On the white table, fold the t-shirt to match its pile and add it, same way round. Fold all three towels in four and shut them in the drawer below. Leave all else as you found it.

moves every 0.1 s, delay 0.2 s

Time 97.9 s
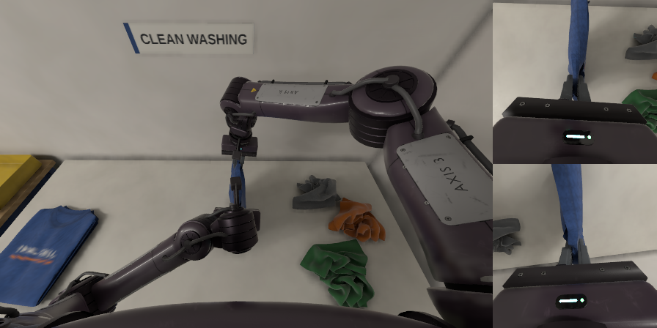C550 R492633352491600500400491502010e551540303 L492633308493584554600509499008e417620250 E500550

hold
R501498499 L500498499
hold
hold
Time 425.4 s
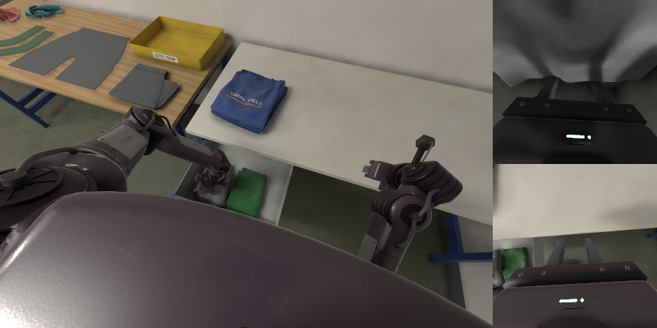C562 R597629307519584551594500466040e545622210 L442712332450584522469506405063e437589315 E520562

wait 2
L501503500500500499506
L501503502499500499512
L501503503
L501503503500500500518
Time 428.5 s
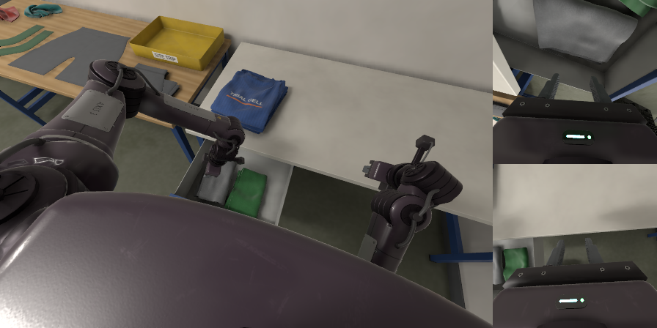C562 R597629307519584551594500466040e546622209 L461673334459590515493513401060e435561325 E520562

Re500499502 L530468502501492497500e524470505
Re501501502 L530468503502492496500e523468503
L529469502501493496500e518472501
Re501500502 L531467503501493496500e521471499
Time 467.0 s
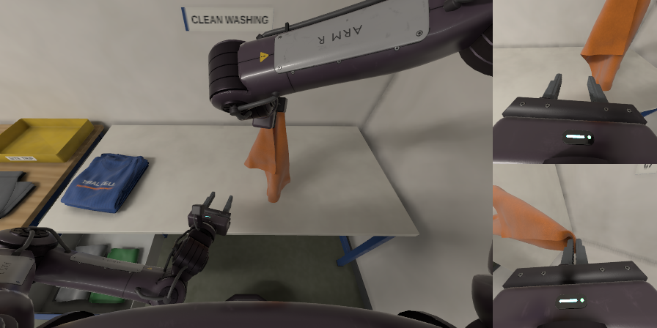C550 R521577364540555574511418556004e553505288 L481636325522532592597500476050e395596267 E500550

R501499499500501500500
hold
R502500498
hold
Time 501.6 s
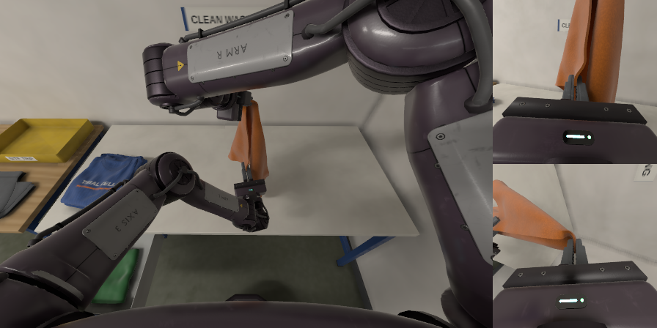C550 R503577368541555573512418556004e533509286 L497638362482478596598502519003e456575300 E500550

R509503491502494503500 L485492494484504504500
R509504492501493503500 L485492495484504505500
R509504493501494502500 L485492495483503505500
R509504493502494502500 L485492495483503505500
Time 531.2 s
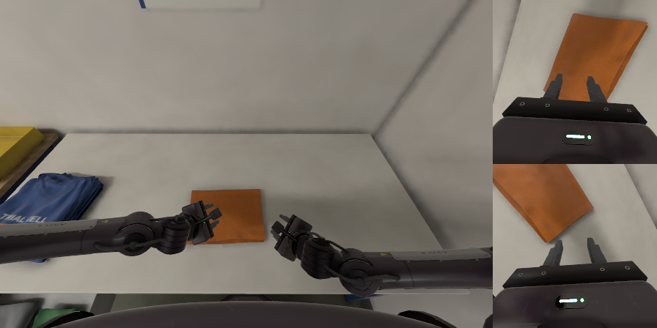C550 R525655307477573565557457569048e619579259 L472652318524577559538548421048e379572266 E500550

R495502497495514508500 L507497511496488498500
R496502497496514509500 L507496511496488498500
R496501497496514509500 L507496511496488498500e521511521
R496501496495514508500 L507496511496489498500
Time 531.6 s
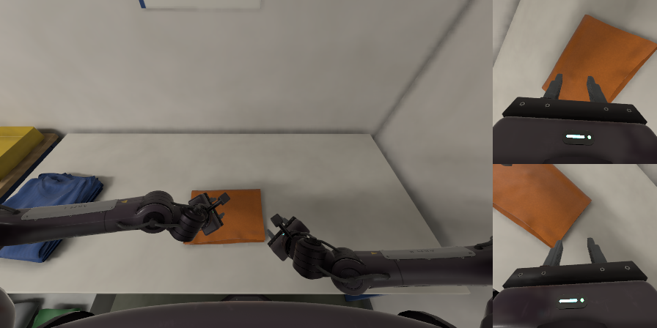C550 R523655307482575564578472555048e616583261 L476650324516580558555541428048e386577274 E500550

R495501496495513508500 L507496511496489499500
R495502497495513508500 L508498510496488499500
R495505498496512507500 L514504512495485498500
R494508498497510506500 L520511515494483497500
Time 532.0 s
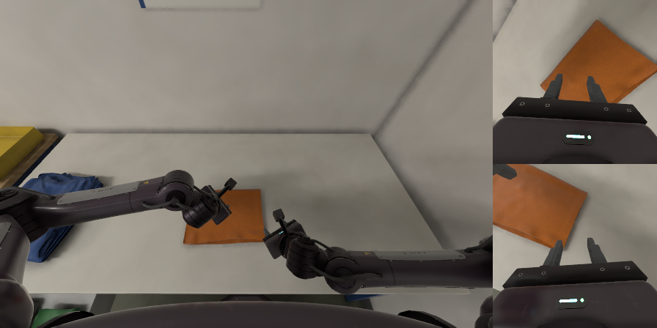C550 R521656306485577561590485542048e614587259 L479649328509583555566536435048e396582282 E500550

R493509499497509506500 L523514516494483497500
R492509499497509506500e493512497 L523515515494483497500
R493509499497509505500e492512497 L523514515494483497500
R492508499497509505500e492514495 L523514514494483497500
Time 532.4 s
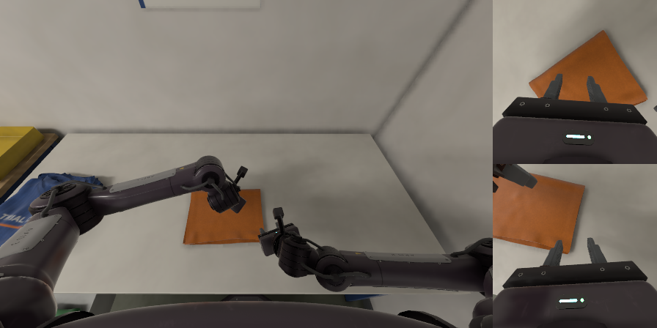C550 R518661306487579559596496526048e611593258 L490656336498588547585526454048e415590289 E500550

R493509498497509505500e493514493 L523514514495483497500
R492509498497508505500e492514493 L524514514495483497500
R492509499497509506500e492514493 L524513515494483497500
R492509499497509506500e492514492 L523513515494483497500
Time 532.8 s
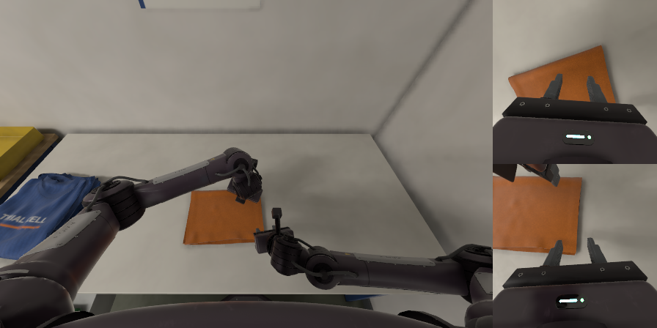C550 R515664306488581557599504515048e607599257 L499662342492592539594520473048e434592293 E500550

R492509499497509505500e491513492 L523513515495483497500
R492508498497508505500e491512492 L521512513495484497500
R495505498498505503500e495508494 L512507507497490498500
L503502502
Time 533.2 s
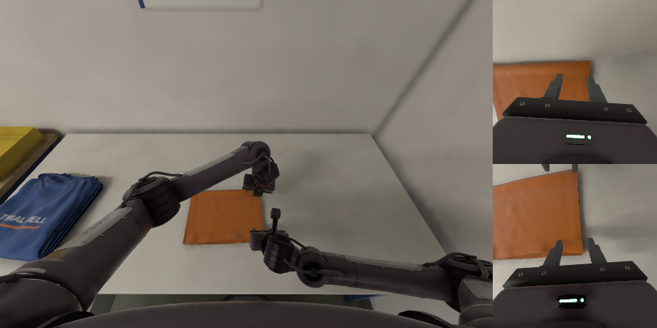C550 R512668306489583555599513501048e603604254 L510668349487595527599515496048e453590294 E500550

hold
hold
hold
hold
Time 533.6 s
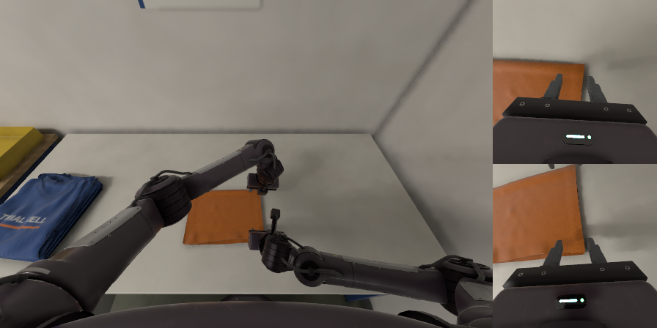C550 R512669306489583555599514499048e603604254 L511669349487596526599514499048e455589294 E500550

R499499498 L499499498
L498498498
hold
hold
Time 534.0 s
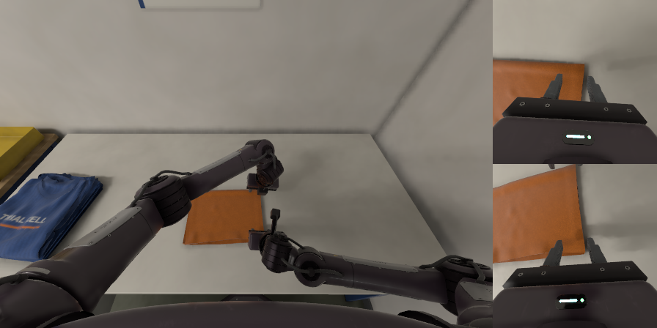C550 R512669306489583555599514499048e603604254 L510669349487596526599514499048e455590294 E500550

hold
R499505499 L499505499
R499510499 L499511499
R498511499 L498513499
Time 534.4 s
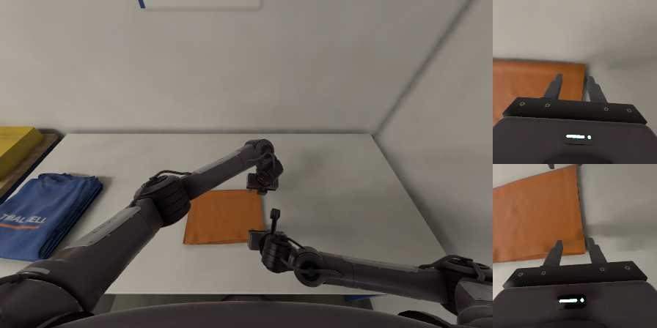C550 R512670306489583554599514499048e603604254 L510669349487596526599514499048e455590294 E500550

R498511499 L498512500
R499512498 L499512499
R499511499 L499511499
R499506499 L499506499
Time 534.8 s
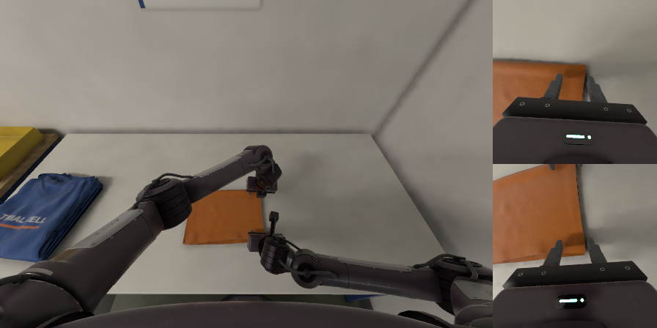C550 R512676306489583555599514499048e601605255 L510676349487596526599514499048e456591293 E500550

R499502498500500500494 L498501499500500500494
R498501498500500501500 L497501499500500501500
R496501498500500502489 L496501499500500502489
R495501498500500503500 L495501499500500503500
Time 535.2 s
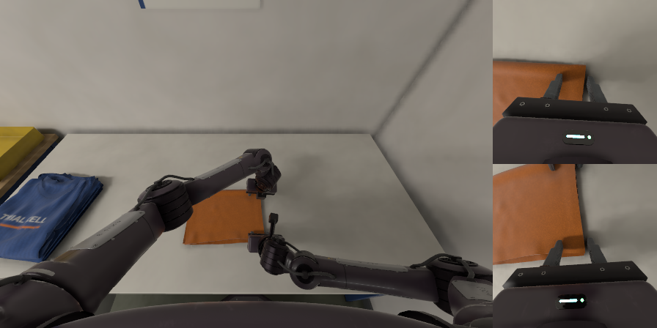C550 R511676307488583555599515499048e601606255 L510677350486595526599515499041e456592293 E500550

R494501498500500503490 L494500499500500503491
R495501499500500503500 L493501499500500503490
R495501499500500503491 L494500499500500503496
R494501499500499504490 L494500499500500503500
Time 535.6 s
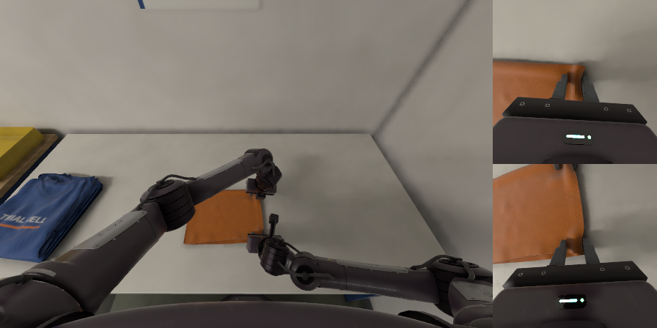C550 R510676307486582555598518499032e601606254 L508677350483595526598518499028e457591293 E500550

R496501500500499503496 L495500500500499503494
R496501500500500503500 L494500500500499503500
R496501499500500503491 L495500499500500503491
R494500499500500501491 L494500499500500502491
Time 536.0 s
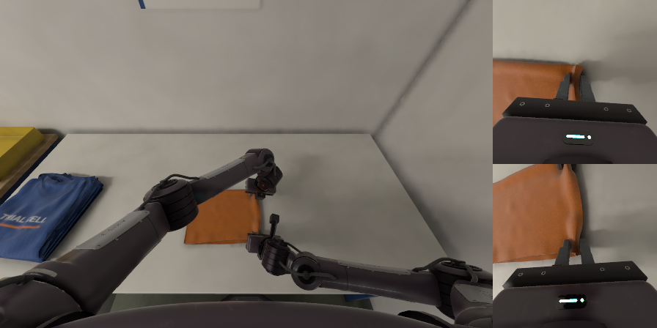C550 R508676307481581555597523499019e601606253 L507677350478594526597523499019e460591293 E500550

R494500499500500500494 L494500499500500500494
R496500499500500500494 L495500499500500500494
R498500499500500500494 L496501498500500500495
L498501498500500500495
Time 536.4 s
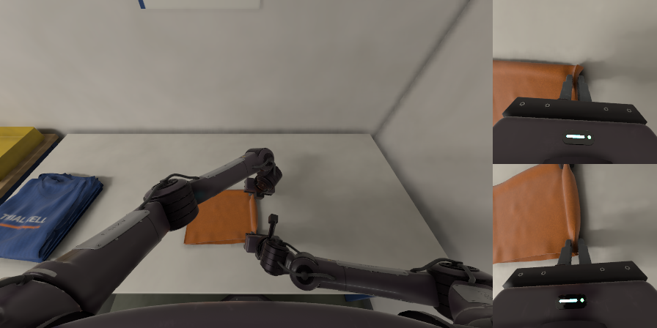C550 R507676307480581555597524499012e600607253 L505677350477594526597524499010e459591293 E500550

hold
R499501499
hold
hold
hold
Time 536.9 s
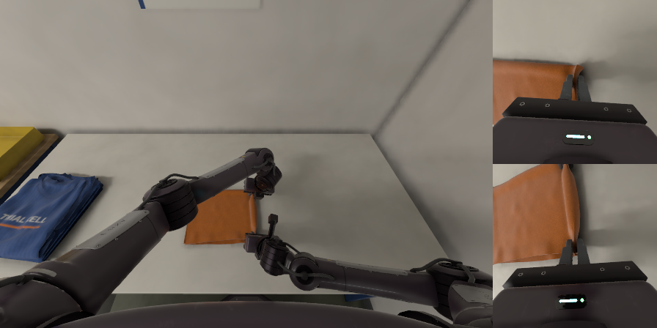C550 R506676307480581555597525499008e600607253 L505677350476594526597525500009e459591293 E500550

hold
R496492499499500496500 L495493499500500496500
R492483498499500493500 L492483499500500493500
R490478499500500491500 L490478499500500491500e469498506
R490478499500500491500 L490477499500500491500
R490481498500500491500 L490479498500500492500
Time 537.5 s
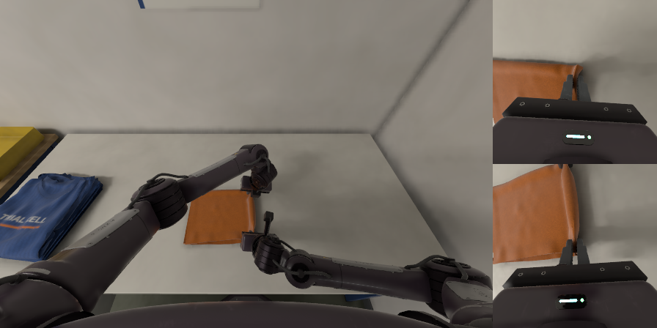C550 R504670306487583555599517499008e597608256 L503671350484595526599516500008e449591294 E500550

R490485499500500492500 L490484498500500492500
R489486499500500492500 L489486499500500491500
R488487499500500491500 L488486499500501491500
R488486499501500491500 L488486499500501491500
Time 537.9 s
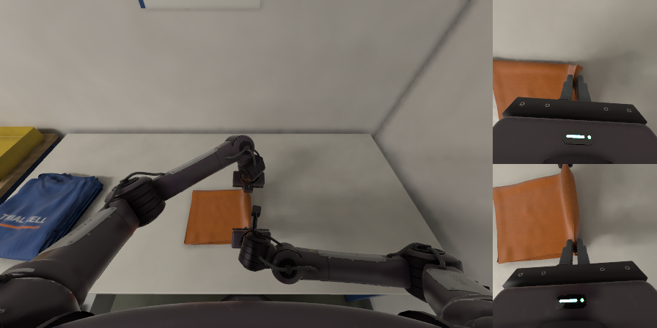C550 R499662306498584554600503499008e590609263 L498663350498596526600502499008e436592294 E500550

R489487499500500492500 L489487499499500492500
R493492499500500495500 L494492499500500495500
L499497499500500498500
hold
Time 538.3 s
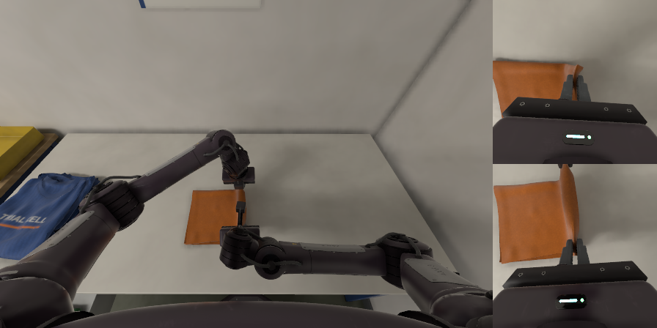C550 R496658306506584554600493499008e582610268 L495659350507596526600493499008e427592292 E500550

hold
hold
hold
hold
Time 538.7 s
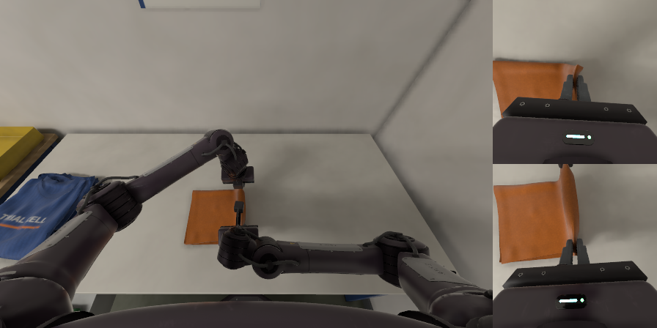C550 R496658307506584555600493499008e582610268 L494659350507596526600493499008e427592292 E500550

hold
B500504500
B500515500
B500530500
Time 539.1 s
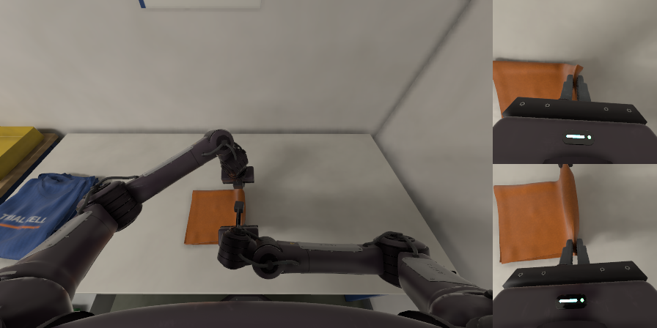C550 R495658307506584555600494499008e581610268 L494659350507596526600493499008e426592292 E500550

B500542500
B500547500
B500546500
B500539500
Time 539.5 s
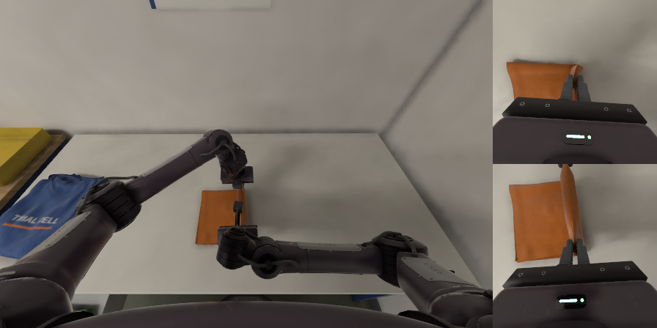C550 R495658307506584555600493499008e581610269 L493659350507596526600493499008e426592291 E500550

B500526500
B500510500
hold
hold
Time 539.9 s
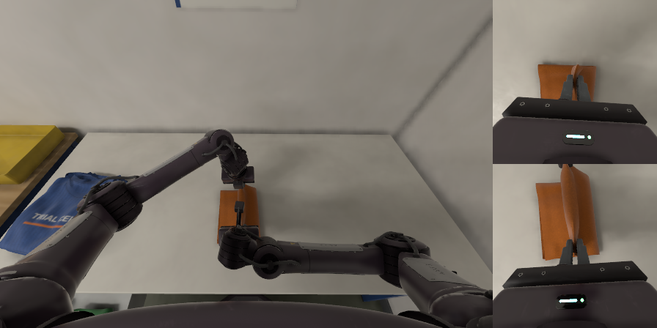C550 R497658307506584555600493499008e584610268 L496659350507596526600493499008e429592292 E500550

hold
hold
hold
hold
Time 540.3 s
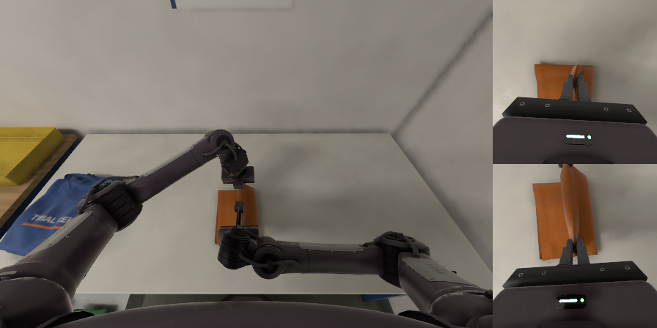C550 R495658307506584555600494499008e581610268 L494659350507596526600493499008e426592292 E500550

hold
hold
R496504498500500495500 L496503498500500495500
R490508498500500490500 L490508498500500489500
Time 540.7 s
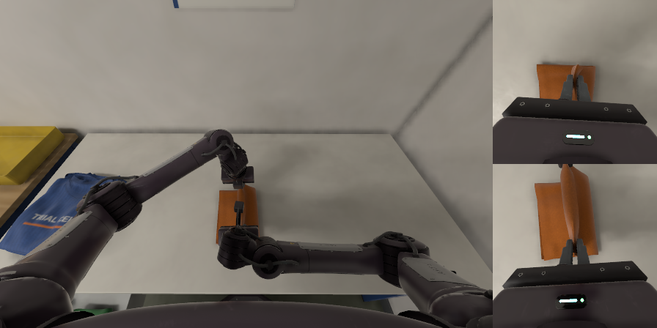C550 R496658307506584555600493499008e582610268 L494659350507596526600493499008e427592292 E500550

R485508498500500487500 L486509498500500487500
R485508498500500487500 L486508498500500487500
R488508497500500488500 L488508497500500487500
R490508498500500488500 L489508497501500488500
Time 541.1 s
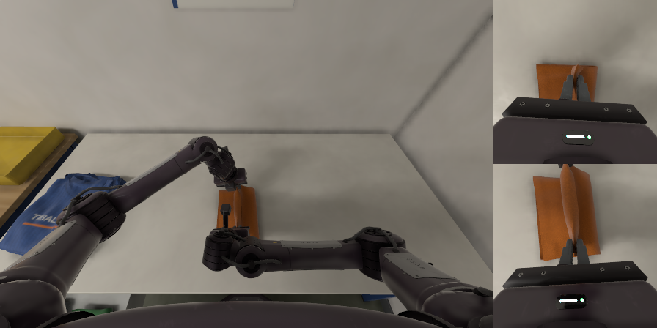C550 R491662306520581554597476499008e570612273 L490662349523594525597477499008e416596285 E500550

R490508498500500490500 L490508498501500490500
R490509498500500493500 L490509498500500492500
R491509498500500494500 L490509499500500493500
R491509498500500494500 L491509499500500494500
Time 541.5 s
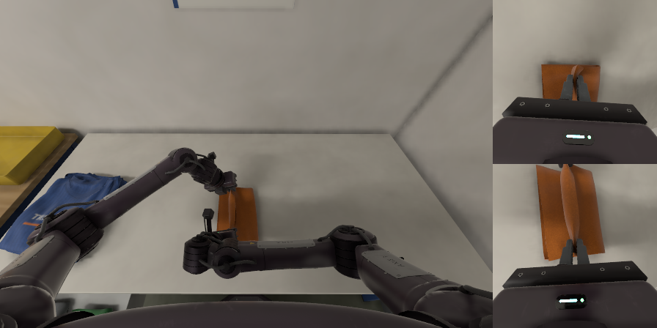C550 R485667306533577554592461499007e558613274 L484667349538589525592461499008e407598277 E500550

R491509498500500494500 L491509498500500494500
R492509498500500495500 L491508498500500494500
R495505499500500497500 L495504499
L499501499
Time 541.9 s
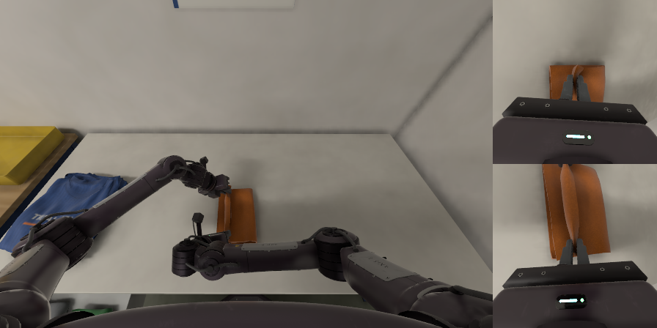C550 R482671305539574554589454499007e549613272 L480671349545586525589454499008e403599273 E500550

hold
R502499499
hold
hold
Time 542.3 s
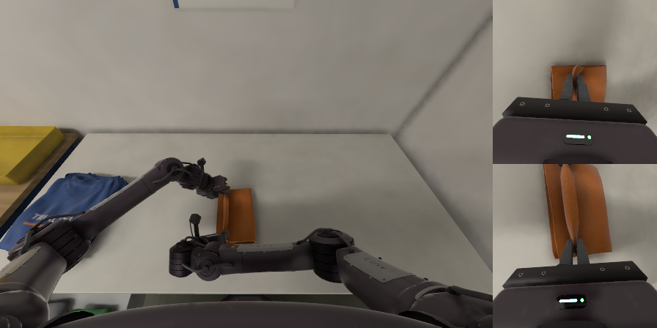C550 R481671306540574554588453499007e548613272 L480671349545585525588453499008e403599273 E500550

hold
hold
L502499499
hold
hold
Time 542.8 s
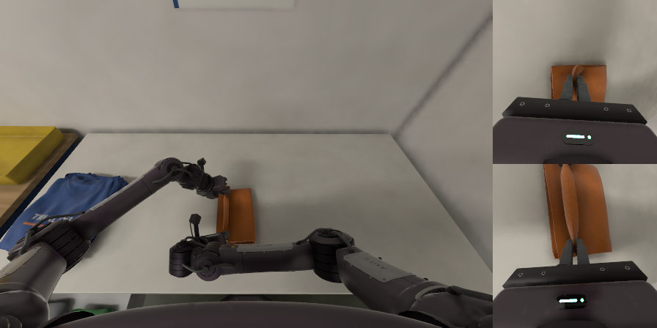C550 R481671305540574554588453499007e548613272 L480671349545585525588453499008e403599273 E500550

hold
R500499499500500503539 L500499498500500503539
R500498499500500506500 L500498499500500506500
R501498499500500507500 L501498499500500507500
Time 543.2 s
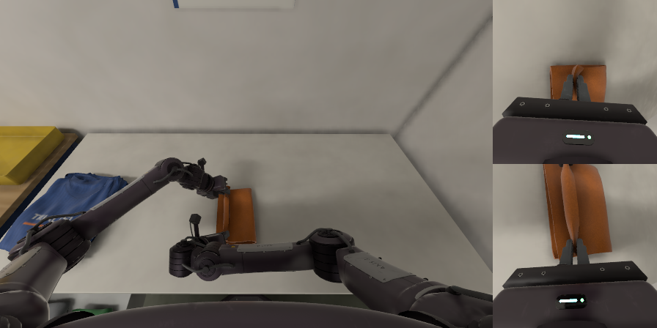C550 R481671305538575554589455499007e549613272 L480671348544586525589455499008e403599273 E500550

R501498499500500508500 L501498499500500508500
R500498499500500508500 L500498499500500508500
R500498499500500507500 L500498499500500507500
R500498499 L500499499500500504500
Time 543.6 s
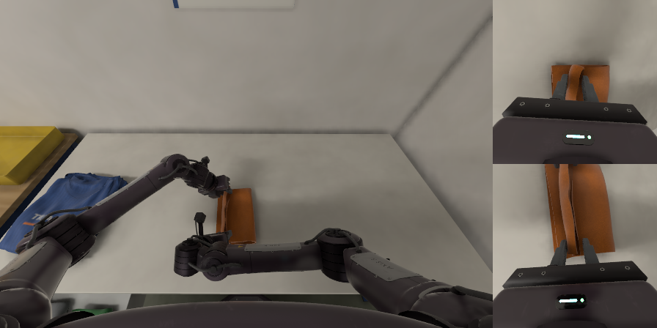C550 R481670305530579554594466499044e554614272 L480671349534591525594465499042e406598276 E500550

hold
L500499499
hold
hold
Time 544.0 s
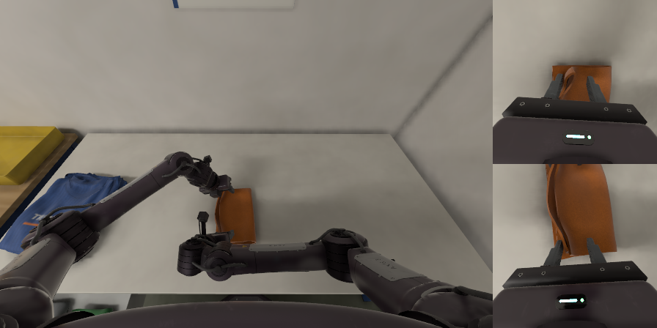C550 R481670305527580554595469499046e555614272 L479671349531592525595469499047e407598277 E500550

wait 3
R502500499
L502499499
hold
L501499499
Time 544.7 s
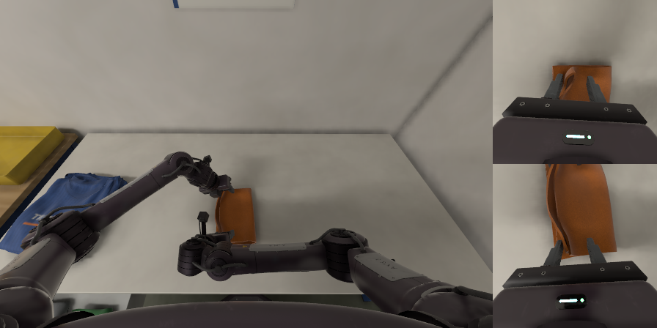C550 R481670305527580554595469499046e556614272 L480670349531592525595469499047e407598277 E500550

hold
R500500499500500501500 L499499499501500501500
R495500499500500506500 L495500499501500506500
R489500499500500510500 L490501499500500510500
R487501499501500511500 L488500499500500511500
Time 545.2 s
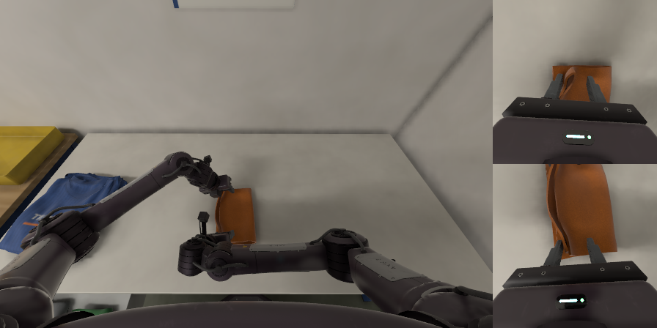C550 R480670305524581554596472499046e556614272 L478671349527593526596472499047e407598277 E500550

R487501500501500511500 L486501499500500511500
R486501500500500508500 L485501499500500508500
R485501499500500505500 L484501498500500505500
R484500498500500504500 L483500498500500503500e494494501
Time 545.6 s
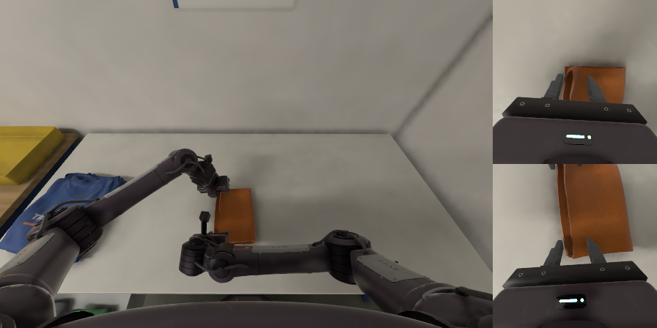C550 R473671306512583554599487499046e556615271 L472671349513596526599487499047e408597280 E500550

R484499498500499504500 L483500499500500503500
R485500499500500504500 L484500500500500503500
R487498500500500504500 L485498499500500503500
R494485501500500505500 L490486498500500502500
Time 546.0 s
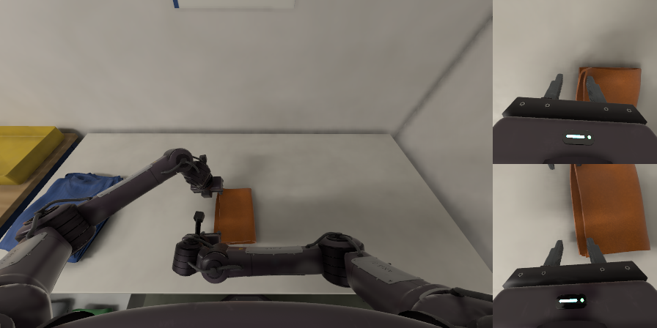C550 R466671306507584554600493499046e552615270 L465672349509596526600491499047e405594279 E500550

R500472501500500505500 L494474497
R504466501500500505500 L496468497
R505465502500500504500 L497468497
R504465502501500504500 L496468498e493481508
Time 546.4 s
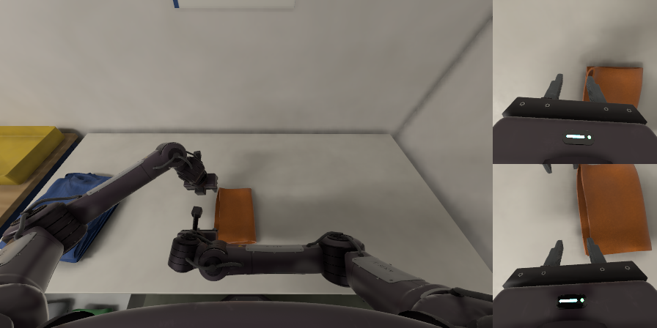C550 R465661306501584554600500499046e555615271 L461663348507596526600493499047e402592279 E500550

R503469502501500504500 L496471497e492476510
R503481501 L497481498e495484507
R502493500500500501500
hold
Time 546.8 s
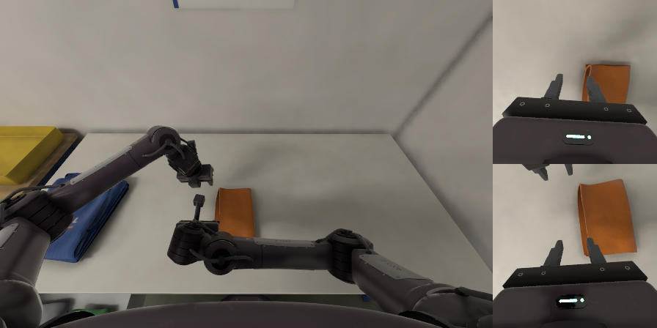C550 R466649307496584555600505499046e557614272 L459651347507596526600493499047e398584282 E500550

hold
R521498500500500499494 L506499497500500500504
R541496501 L510499495e504497505
R550496502 L512499494e503494506
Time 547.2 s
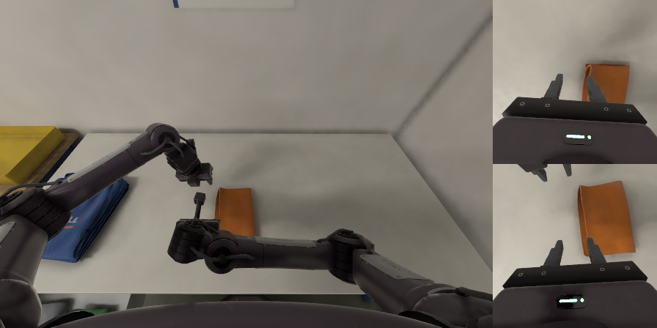C550 R470648308496584554600505499046e561614271 L460651347507596526600493499047e399584282 E500550

R549496501500500499500 L511498494e503495505
R547497501 L510499494e504496505
R546496502500501498500 L509499494e504496505
R547496502 L509500494e505496506
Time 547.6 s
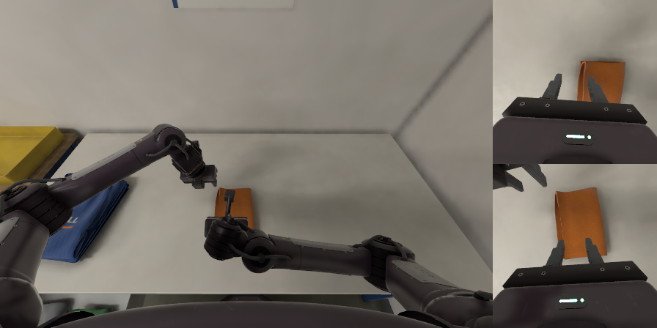C550 R490647309497584554600504500040e580613266 L464651345507596526600493499051e399582284 E500550

R547496502501500498500 L510500495e505496506
R548497502 L510499495e505496506
R548496502500500499500 L510499494e505496506
R547496501 L510499493e505495506
